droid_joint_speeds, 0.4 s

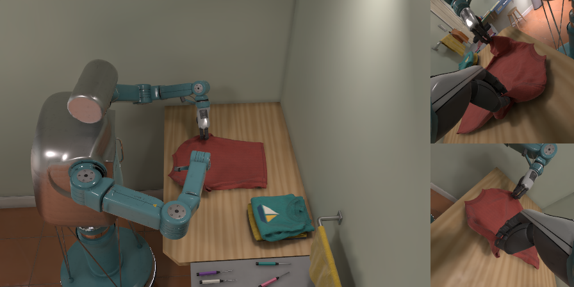R joints 92 31 -91 105 82 -55 -3, 466 -27 874, -2 -9 -100, 24 97 -9, 0, tips 16 42 123, 22 57 125, 4 57 124. L joints 47 40 -25 88 83 -91 -61, 507 259 836, 0 1 -100, -9 100 1, 0, tips 15 -40 123, 21 -55 124, 4 -55 123. Torso joints 244. Base. Camera 357 -1167 2220, 10 70 -71, 99 -13 2

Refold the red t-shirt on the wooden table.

[0.13, -0.30, 0.02, -0.17, 0.05, -0.22, 0.11, 1.00, 0.000, 0.000, 0.000, 0.000, 0.000, 0.000, 0.000, 0.000, 0.000, 0.05, -0.01, 0.00, 0.09, 0.01, -0.04, 0.13, 1.00, 0.000, 0.000, 0.000, 0.000, 0.000, 0.000, 0.000, 0.000, 0.000, 0.000, 0.000, 0.000, 0.000]
